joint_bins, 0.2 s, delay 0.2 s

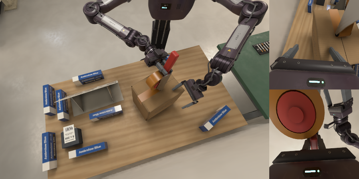R joints 77 57 -89 117 12 -25 65, 612 -46 499, 82 57 2, -55 81 -22, 22. L joints 100 26 -116 66 -34 30 82, 677 56 314, 24 -59 -77, -91 -41 3, 110. Torso joints 859. Base. Camera 947 -172 1069, -38 -4 -92, -5 100 -3

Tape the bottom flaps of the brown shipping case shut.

127 103 115 135 153 99 74 1 128 128 128 128 128 128 128 254 128 128 128 128
